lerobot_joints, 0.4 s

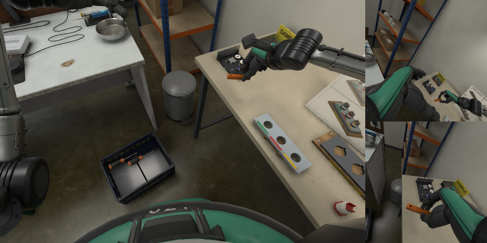R joints 47 72 -59 117 40 -56 73, 502 -275 98, 7 19 -98, 96 -28 2, 8, tips 15 36 124, 24 57 126, 7 59 125, -10 42 56, -22 42 51. L joints 37 13 -5 106 68 -80 47, 517 42 337, -20 -91 -36, -98 19 7, 96, tips 15 12 123, 21 -106 124, 4 -106 125, -13 -107 122, -28 -104 102. Torso joints 284. Base. Camera 106 -10 523, 50 -8 -86, -14 -99 1
{"right_j1.pos": 47.4, "right_j2.pos": 72.4, "right_j3.pos": -58.6, "right_j4.pos": 116.7, "right_j5.pos": 40.4, "right_j6.pos": -56.1, "right_j7.pos": 73.2, "right_grip.pos": 8, "right_thumb_x.pos": 14.7, "right_thumb_y.pos": 35.7, "right_thumb_z.pos": 124.2, "right_index_x.pos": 23.9, "right_index_y.pos": 56.9, "right_index_z.pos": 125.6, "right_middle_x.pos": 6.6, "right_middle_y.pos": 59.5, "right_middle_z.pos": 125.3, "right_ring_x.pos": -9.9, "right_ring_y.pos": 42.5, "right_ring_z.pos": 55.9, "right_little_x.pos": -21.8, "right_little_y.pos": 42.1, "right_little_z.pos": 50.7, "left_j1.pos": 37.4, "left_j2.pos": 13.4, "left_j3.pos": -4.9, "left_j4.pos": 106.3, "left_j5.pos": 68.4, "left_j6.pos": -80.2, "left_j7.pos": 47.5, "left_grip.pos": 100, "left_thumb_x.pos": 15.0, "left_thumb_y.pos": 12.0, "left_thumb_z.pos": 123.1, "left_index_x.pos": 21.1, "left_index_y.pos": -105.7, "left_index_z.pos": 124.2, "left_middle_x.pos": 4.0, "left_middle_y.pos": -106.2, "left_middle_z.pos": 125.3, "left_ring_x.pos": -12.6, "left_ring_y.pos": -106.9, "left_ring_z.pos": 121.5, "left_little_x.pos": -28.1, "left_little_y.pos": -104.4, "left_little_z.pos": 102.2, "t1.pos": 284.3, "forward.pos": 0.0, "left.pos": 0.0, "turn_left.pos": 0.0}

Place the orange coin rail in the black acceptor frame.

{"right_j1.pos": 48.9, "right_j2.pos": 62.0, "right_j3.pos": -57.3, "right_j4.pos": 110.3, "right_j5.pos": 31.3, "right_j6.pos": -69.7, "right_j7.pos": 88.7, "right_grip.pos": 0, "right_thumb_x.pos": 15.9, "right_thumb_y.pos": 47.6, "right_thumb_z.pos": 120.3, "right_index_x.pos": 22.4, "right_index_y.pos": 49.4, "right_index_z.pos": 122.9, "right_middle_x.pos": 5.7, "right_middle_y.pos": 55.2, "right_middle_z.pos": 122.9, "right_ring_x.pos": -10.1, "right_ring_y.pos": 42.8, "right_ring_z.pos": 55.8, "right_little_x.pos": -21.1, "right_little_y.pos": 41.3, "right_little_z.pos": 51.2, "left_j1.pos": 37.4, "left_j2.pos": 13.4, "left_j3.pos": -4.9, "left_j4.pos": 106.3, "left_j5.pos": 68.4, "left_j6.pos": -80.2, "left_j7.pos": 47.4, "left_grip.pos": 100, "left_thumb_x.pos": 15.0, "left_thumb_y.pos": 12.0, "left_thumb_z.pos": 123.1, "left_index_x.pos": 21.1, "left_index_y.pos": -105.6, "left_index_z.pos": 124.2, "left_middle_x.pos": 4.0, "left_middle_y.pos": -106.2, "left_middle_z.pos": 125.3, "left_ring_x.pos": -12.6, "left_ring_y.pos": -106.9, "left_ring_z.pos": 121.5, "left_little_x.pos": -28.1, "left_little_y.pos": -104.4, "left_little_z.pos": 102.2, "t1.pos": 284.3, "forward.pos": 0.0, "left.pos": 0.0, "turn_left.pos": 0.0}
